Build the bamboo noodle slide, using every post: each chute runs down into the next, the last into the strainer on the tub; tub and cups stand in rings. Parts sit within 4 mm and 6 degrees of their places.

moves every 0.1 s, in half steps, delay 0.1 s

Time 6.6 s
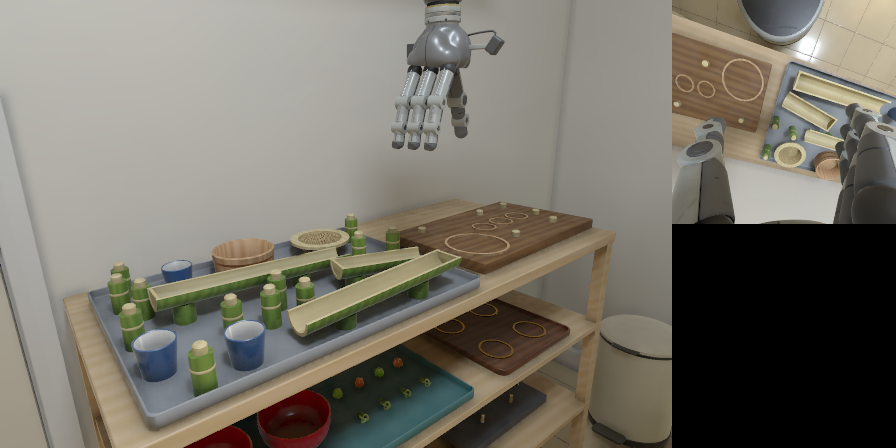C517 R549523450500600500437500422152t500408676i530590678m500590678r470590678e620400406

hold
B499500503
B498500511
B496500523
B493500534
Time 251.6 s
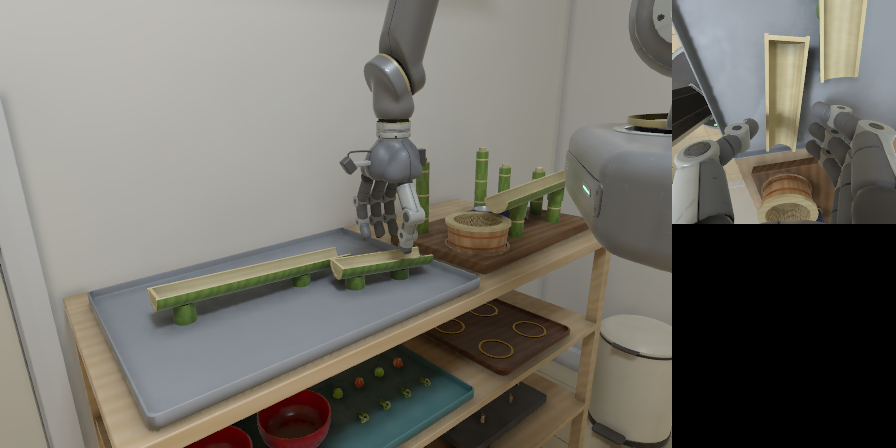C517 R527568444498600503459497591068t500453676i530545678m500545678r470545678e554413401

R500520500
R500540500
R500546500502500499500
R500538500
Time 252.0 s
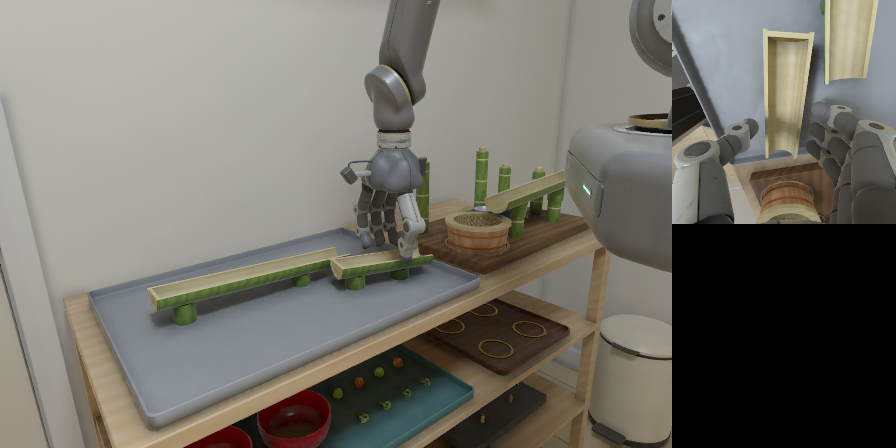C517 R527575444499600503459497591068t500453676i530545678m500545678r470545678e551417404

R502522499
hold
R500500500
Rt500504501i500496500m500495500r500496500
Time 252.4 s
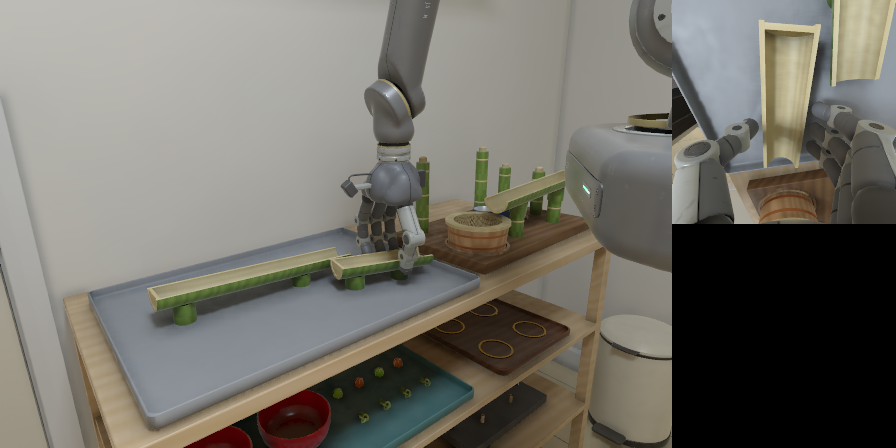C517 R528578444499600504459496591068t500453676i530545678m500545678r470545678e550419406

Rt500512501i500488500m500488500r500488500
Rt500512500i500488500m500488500r500488500
Rt500512500i500488500m500489500r500489500
Rt500504499i500499499m500499499r500499499
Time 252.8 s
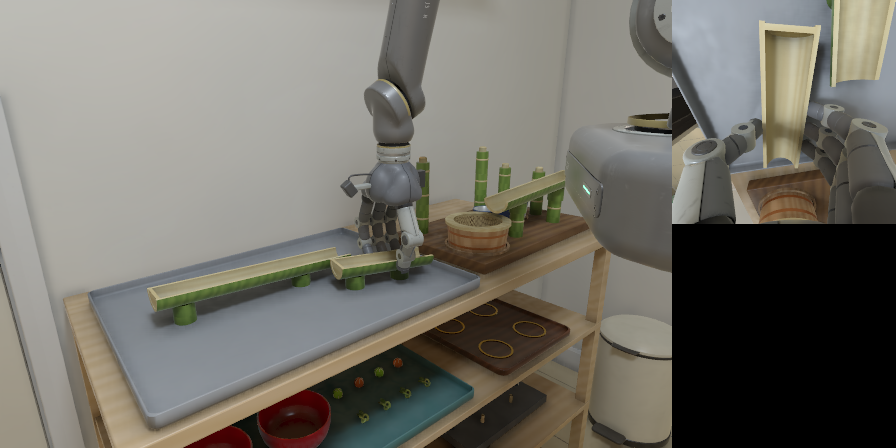C517 R527578444499600504459496591050t500461677i530534679m500535679r470535679e550419406

Rt500509497i500498498m500497498r500497498
Rt500514496i500496498m500494498r500495498
Ri500494499r500494499
Rt500514497i500492499m500491499r500492499
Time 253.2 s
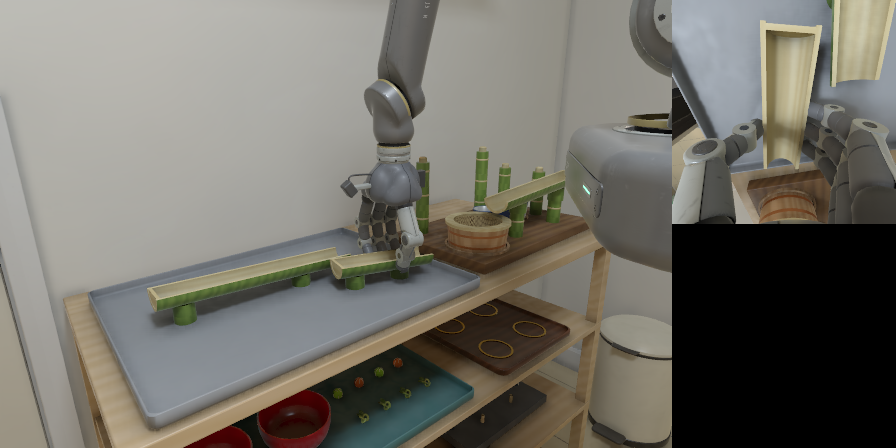C517 R527578444499600504459496591049t500463676i530535678m500535678r470536678e550419406

Rt500513497
hold
hold
R500470500
R500438500
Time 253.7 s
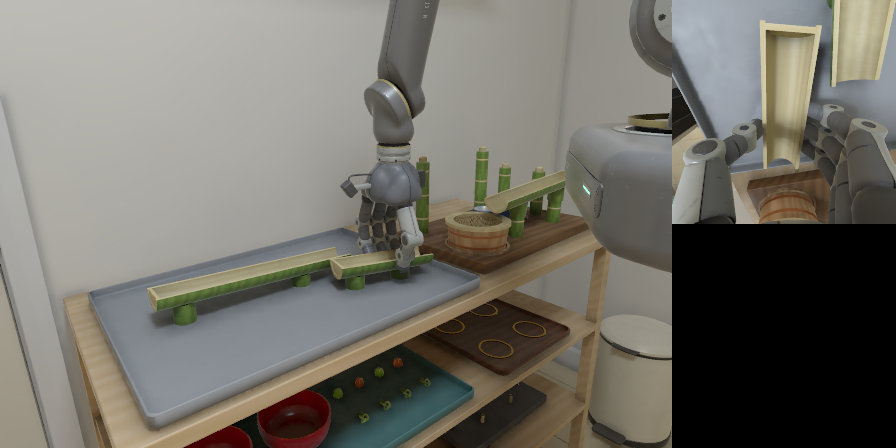C517 R527576444499600504459496591048t500463676i530535678m500535678r470535678e551417404

R502414499e544448454
R500400500e549446444
R501394502
R500394500
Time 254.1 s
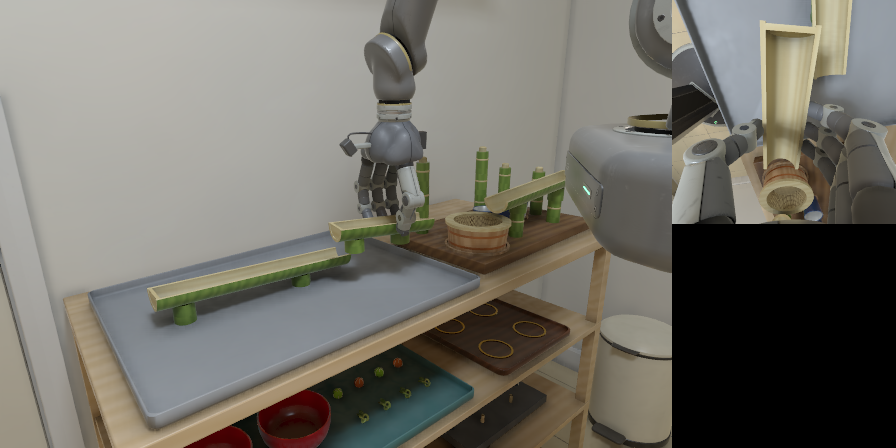C517 R528555444498600504459496591048t500463676i530535678m500535678r470535678e561406392

R501394502
R507396508497504500500
R521402519497510500500
R536412532499514498500
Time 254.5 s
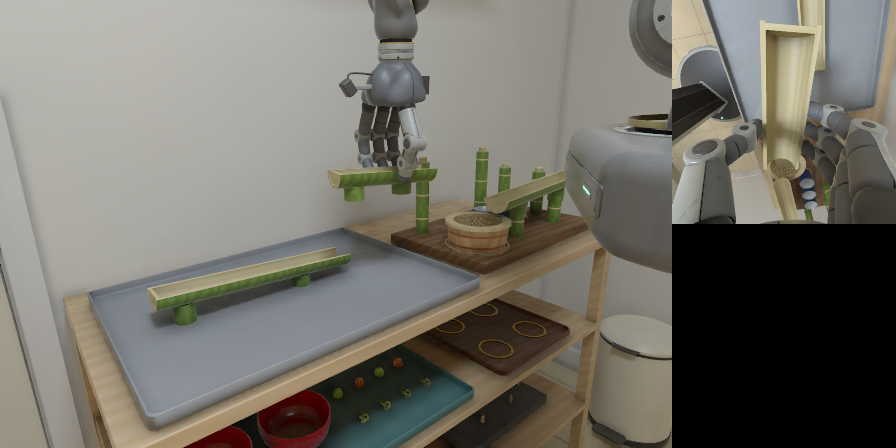C517 R530532446498600504462496592048t500463676i530535678m500535678r470535678e570398379

R556432549500520500500
R569456562500526500500
R577478568499530498500
R579494569499530498500
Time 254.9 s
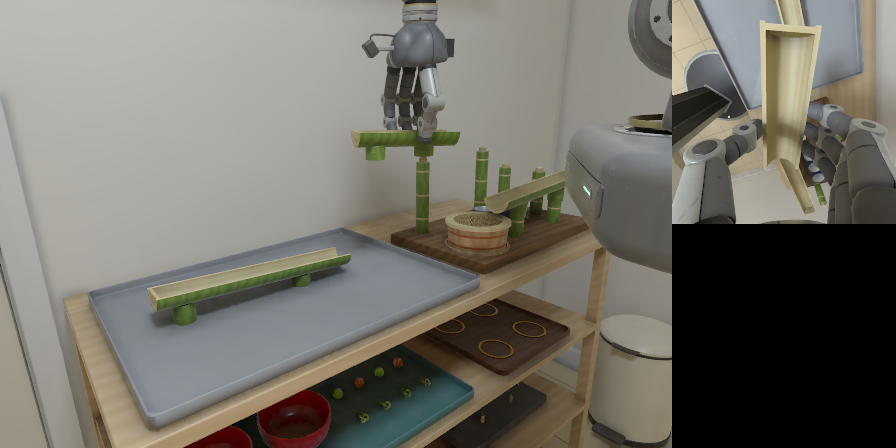C517 R544521458499600504480496598048t500463676i530535678m500535678r470535678e575397379

R579498569500530500500
R580500568500532500500
R580500568500532500500
R580500568502530499500
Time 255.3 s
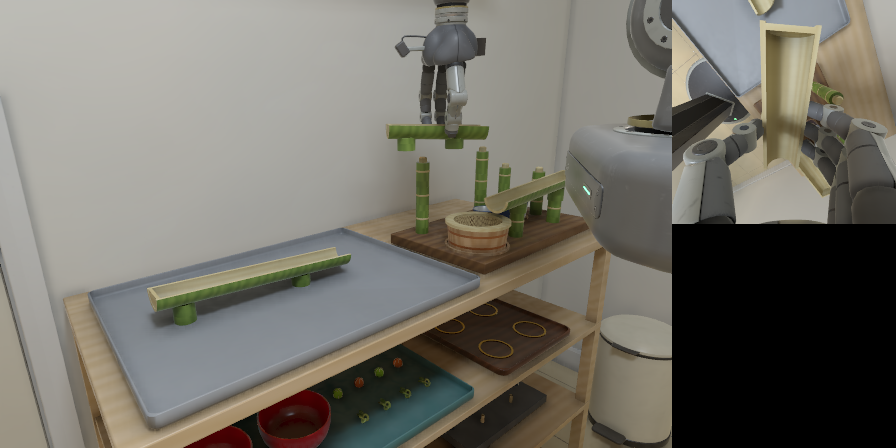C517 R562521474500600503504497600048t500463676i530535678m500535678r470535678e575401388

R579498569502530499500
R580498568503530500500
R581500570503530500500
R580500568500530500500
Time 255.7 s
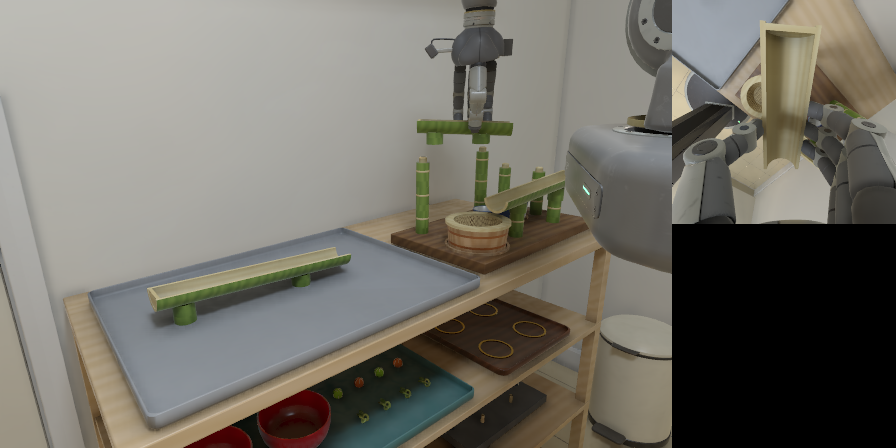C517 R580521489501600504527496596048t500463676i530535678m500535678r470535678e577406399

R579500569502530499500
R579500569502530499500
R579500567503530500500e526538557
R580500568503530500500
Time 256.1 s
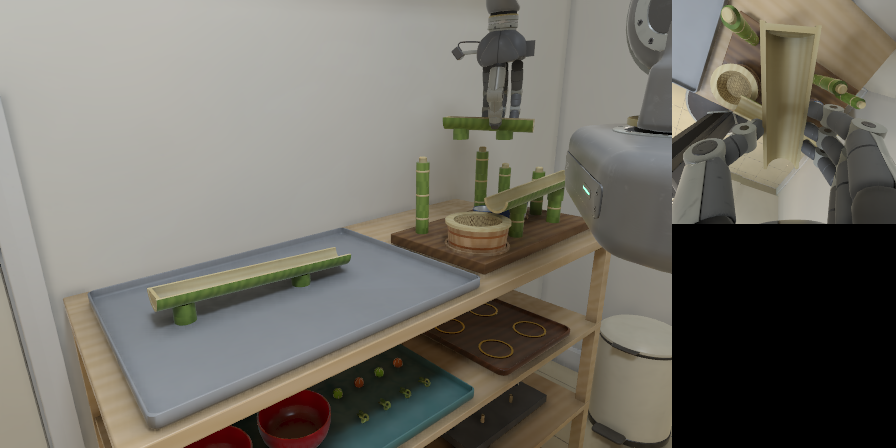C517 R597521505502600503549497587048t500463676i530535678m500535678r470535678e580414412

R580498568502530499500
R580500568502530499500
R577510568503530500500
R578518565503528500500
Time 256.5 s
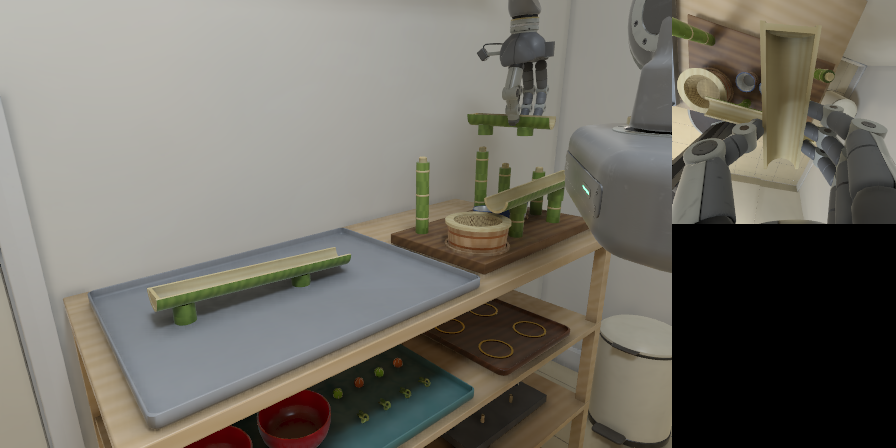C517 R615522520503600502568496573048t500463676i530535678m500535678r470535678e587427426

R563530554503524500500
R545542540503518500500
R529550528502512499500
R521556519502508499500
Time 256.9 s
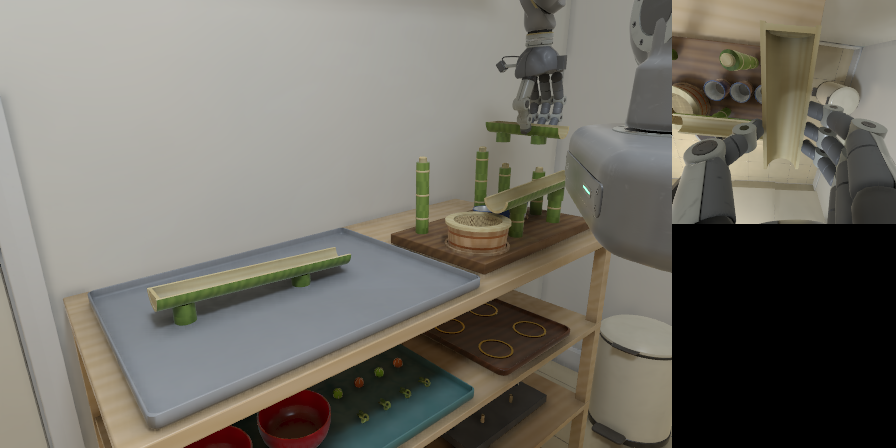C517 R626531529503600502578497562048t500463676i530535678m500535678r470535678e594442436

R511554509
R505546503
R501526502
hold
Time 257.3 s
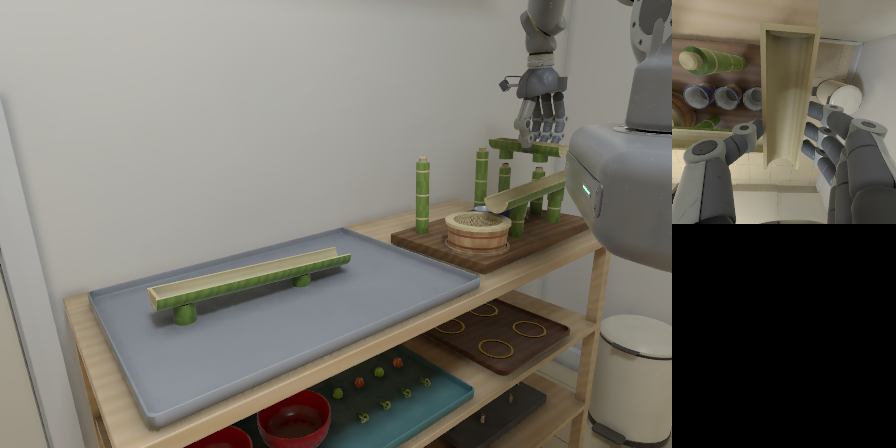C517 R628541531503600502579496561048t500463676i530535678m500535678r470535678e595447439

hold
hold
hold
R499500498
R499504498
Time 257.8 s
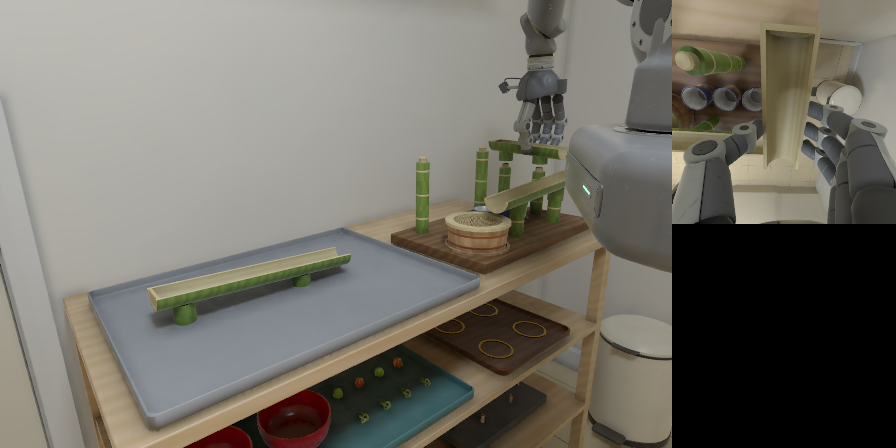C517 R628541531503600502579496561048t500463676i530535678m500535678r470535678e595447438

R499506498503502500500
R500508500
R502508499
R502510499
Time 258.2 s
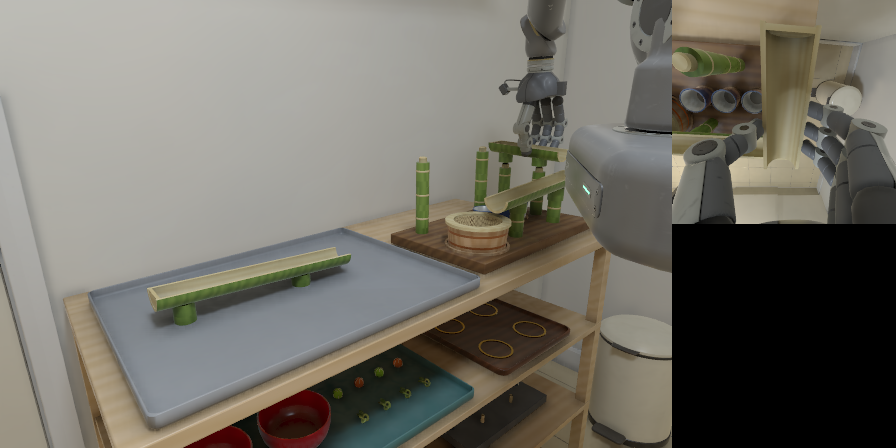C517 R628542531503600504579495561048t500463676i530535678m500535678r470535678e594446438

R500508500
R500508500
R500508500
R500510500
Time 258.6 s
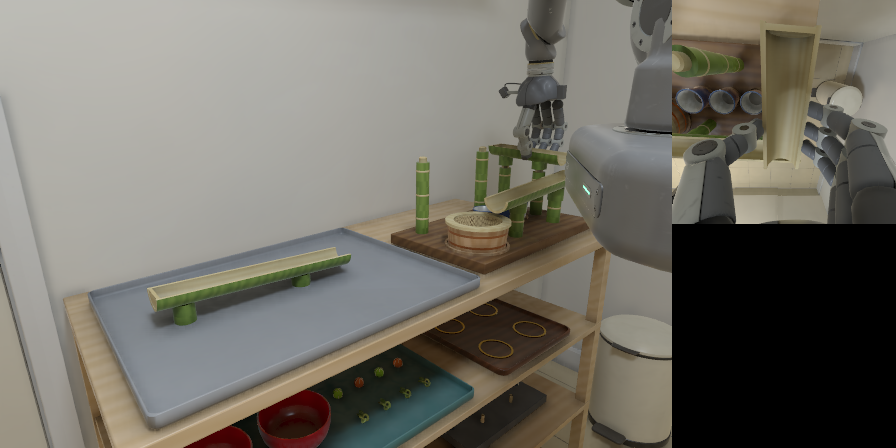C517 R628544531503600503579495561048t500463676i530535678m500535678r470535678e594447439

R500508500
R499504498
hold
hold
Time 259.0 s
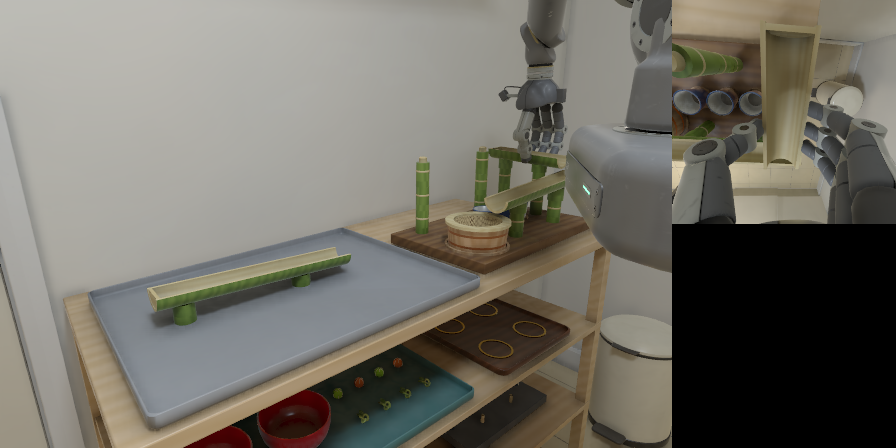C517 R628546531503600504579495561048t500463676i530535678m500535678r470535678e594448439

hold
Rt500507499i500496499m500496499r500496499
Rt500499500i500499500m500499500r500499500
Rt500498500i500502500m500502500r500502500
Rt500498500i500503500m500503500r500503500
Rt500497500i500504500m500504500r500504500
Rt500493500i500508500m500508500r500508500
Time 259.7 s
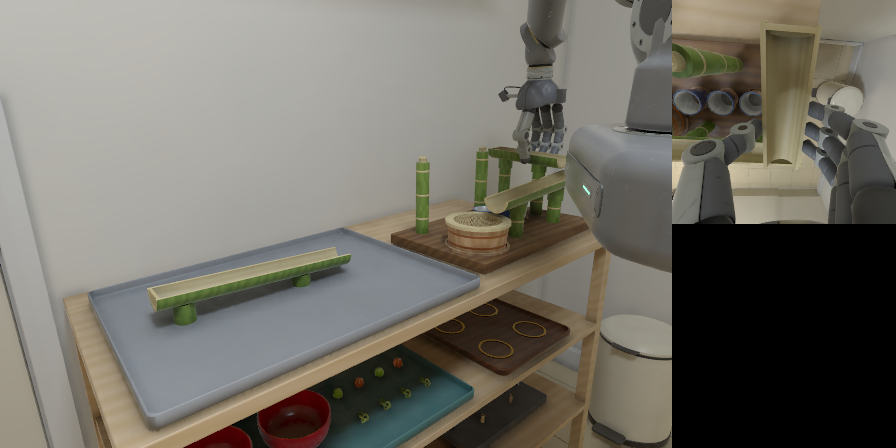C517 R628546531503600504579495561054t500460676i530538678m500538678r470538678e594448439

hold
hold
hold
hold
Rt500499500
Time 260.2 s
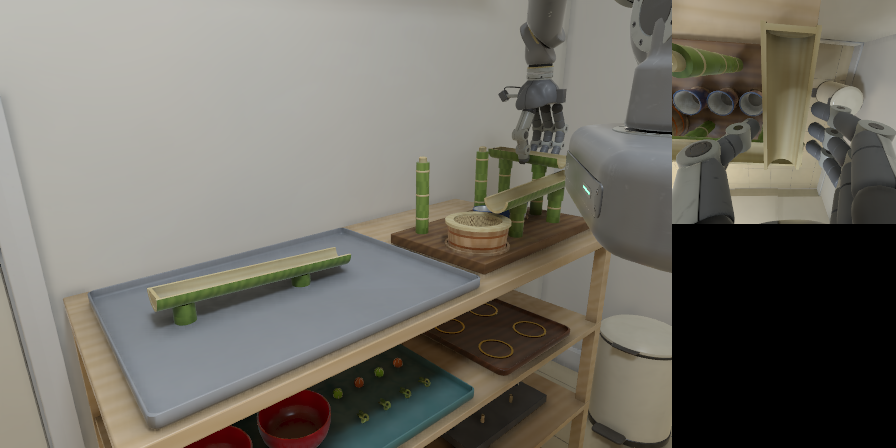C517 R628546531503600504579495561067t500454676i530544678m500544678r470544678e594448439

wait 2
R500468500
R495436497500498500500t500499500i500501500
R478420484500492500500
R455422470497488500500
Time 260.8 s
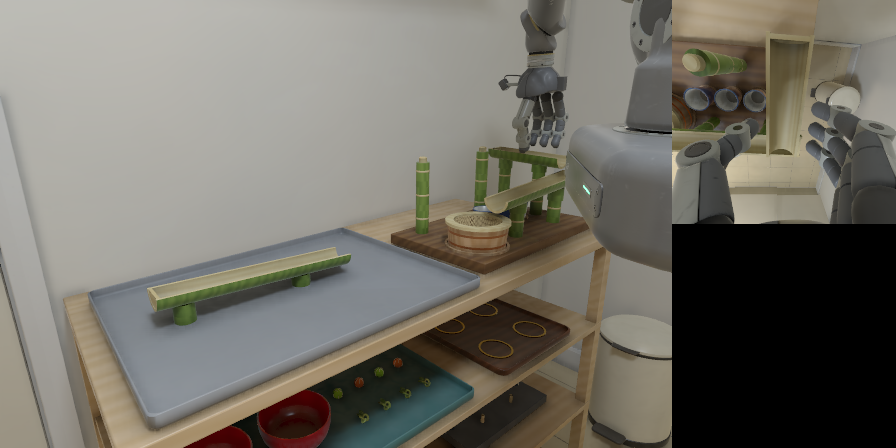C517 R626535530503600504578495563067t500453676i530545678m500544678r470545678e593441436

R431446457497482500500
R415476444499476498500
R406494441500474500500
R406498441498476501500
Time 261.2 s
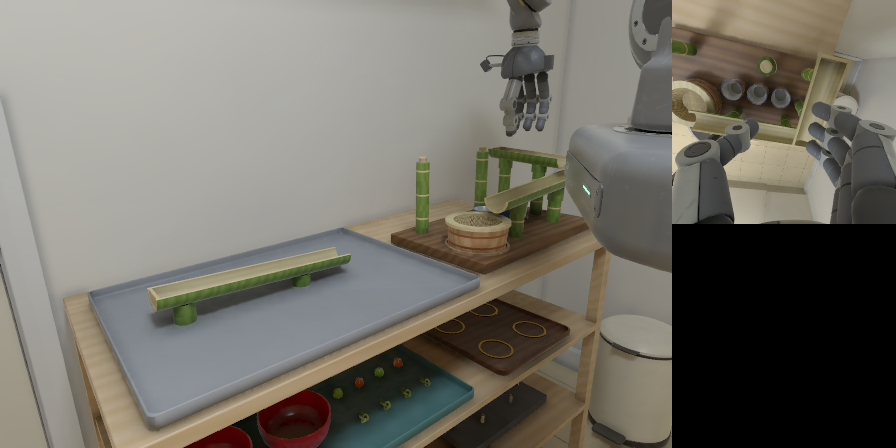C517 R608527519503600505566495575067t500453676i530545678m500544678r470545678e583426425

R406500441497476500500
R406500441497474500500
R406500441497474500500
R408498440497476500500
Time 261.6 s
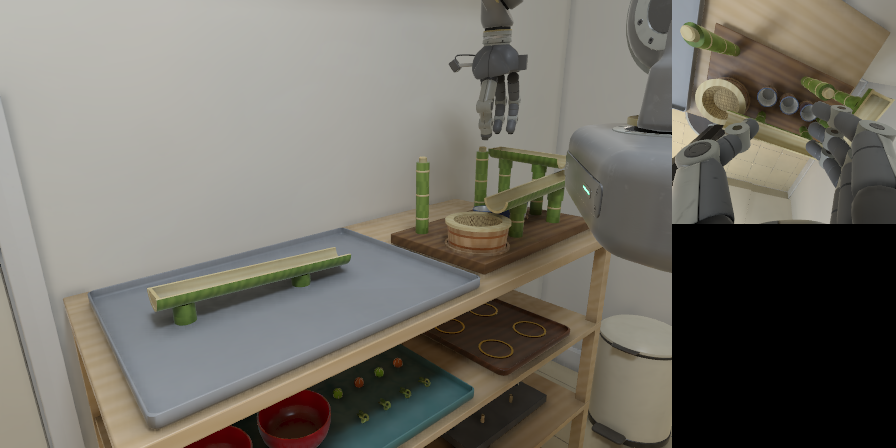C517 R588527505502600505551495586067t500453676i530545678m500544678r470545678e575416413

R406500441498476501500
R406500441498474501500
R408500442499474498500
R408500442499474498500
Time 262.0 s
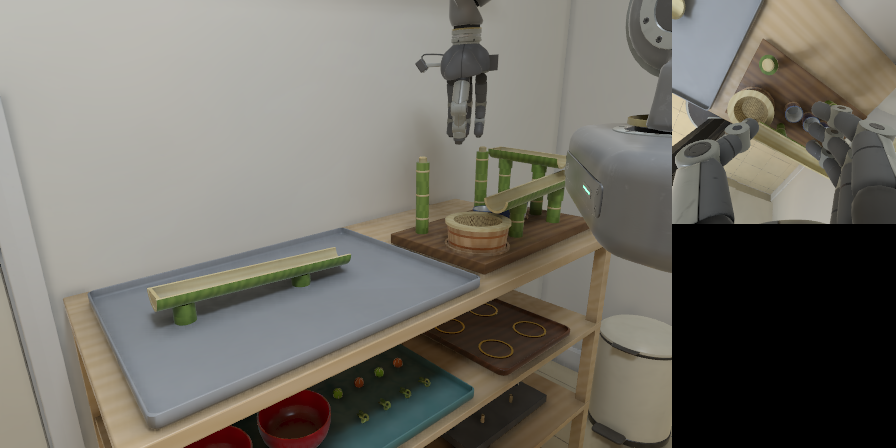C517 R567527492502600505533495594067t500453676i530545678m500544678r470545678e570409403

R408500442498476501500e490480464
R406498441498476501500
R409498441498474501500
R406500441498474501500
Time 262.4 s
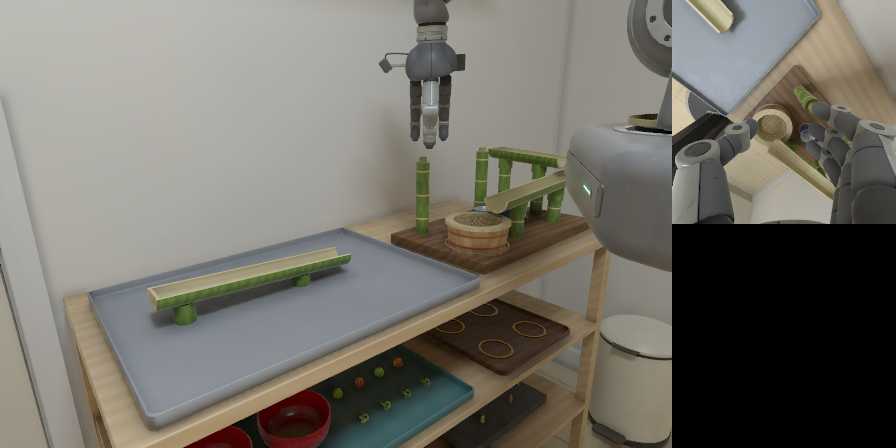C517 R546527479500600505514495599067t500453676i530545678m500544678r470545678e567405395

R406500441500474500500
R409500441499474498500
R408500442497476500500
R406502441498476501500
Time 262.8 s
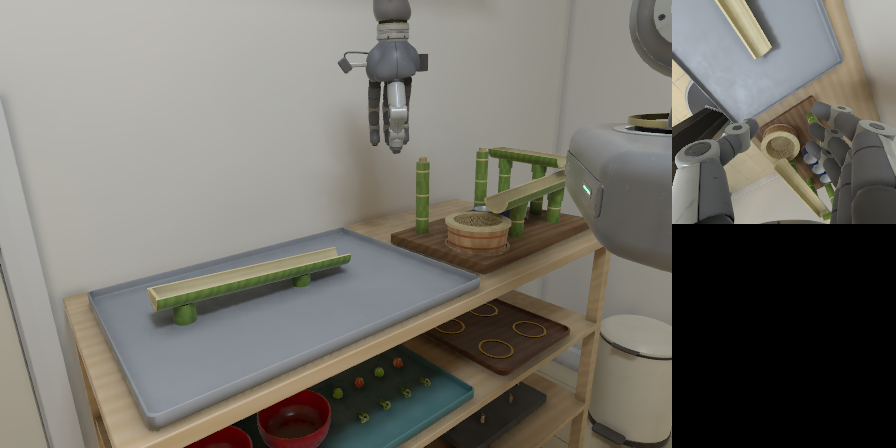C517 R526527466500600504494496600067t500453676i530545678m500544678r470545678e562404389

R406500441498474501500
R409498441500474500500
R408500442500476500500
R408502442498476501500
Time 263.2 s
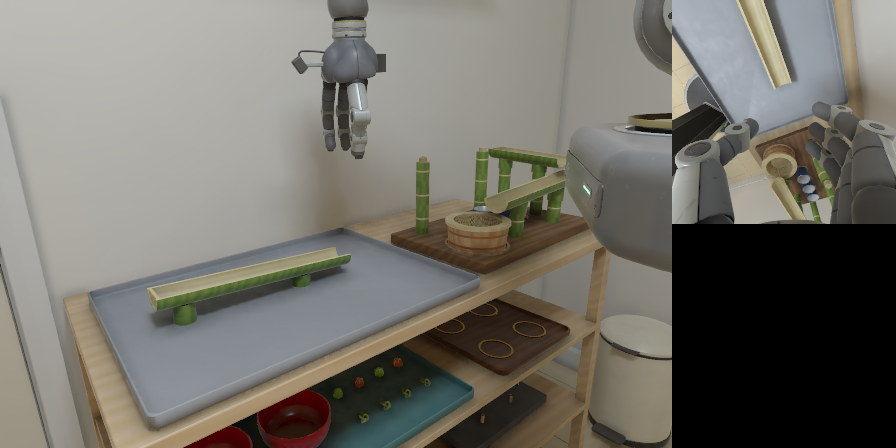C517 R505527453499600504475496597067t500453676i530545678m500544678r470545678e557404385

R408500442498474501500
R406498441500474500500
R406500441500474500500
R406504441500474500500
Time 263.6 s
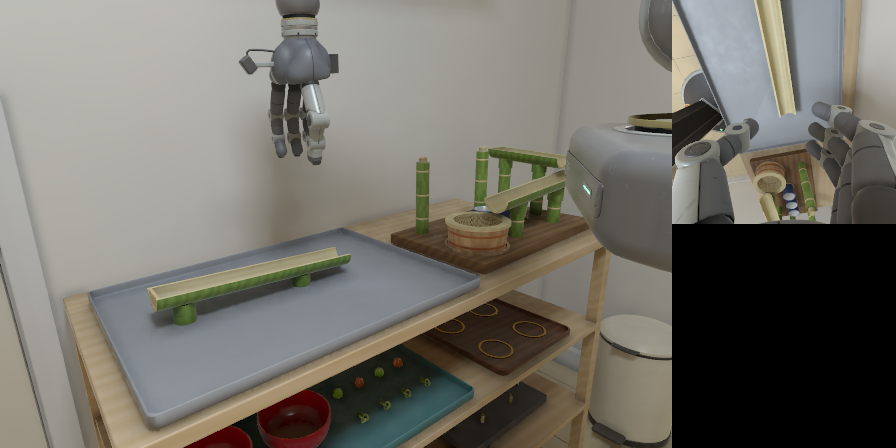C517 R487527441499600504458496591067t500453676i530545678m500544678r470545678e552405383

R413514446500476500500
R423532450498480501500
R444556466500486503500
R467576481500490503500
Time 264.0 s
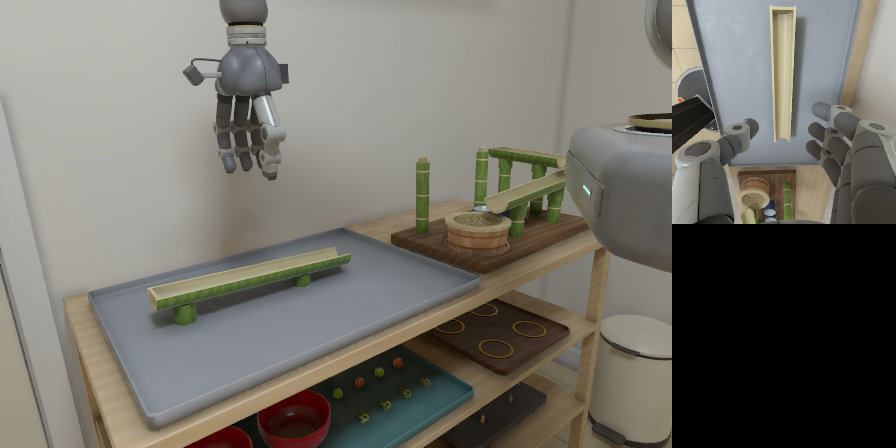C517 R468532430499600503443497582067t500453676i530545678m500544678r470545678e542410383

R488584492
R499588498e473534526
R501590502e471536528
R503588503e470538523
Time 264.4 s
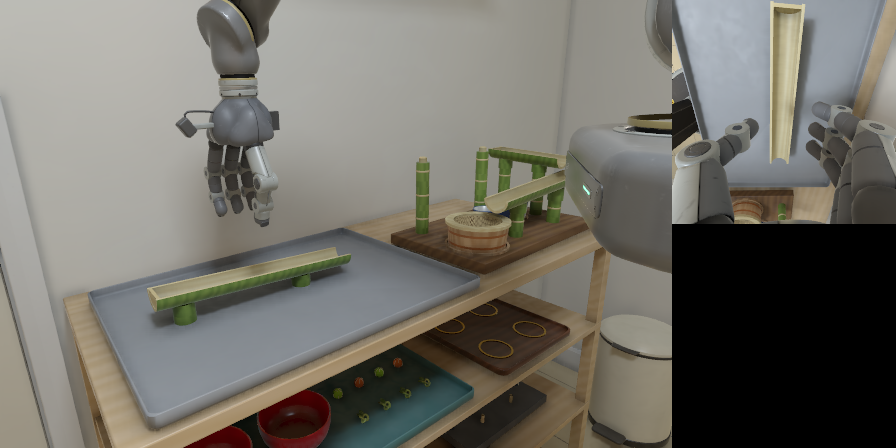C517 R466554428498600503441497581067t500453676i530545678m500544678r470545678e532420389

R501576502e473534518
R503558500e479528516
R503530500e491514508
Re498504501
